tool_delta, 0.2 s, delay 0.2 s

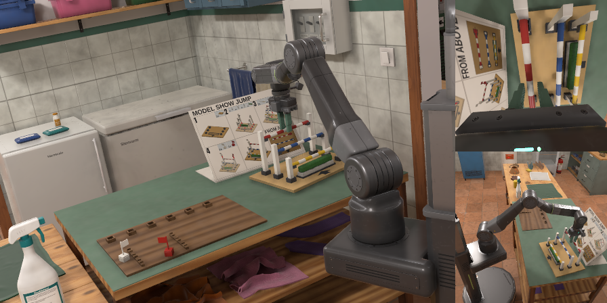R 129 602 2076, 0 100 0, 60 0 -80, 25. Base. Camera 763, -5 30 95, 99 16 0

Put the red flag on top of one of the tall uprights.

R468522472500498504505 B500500500
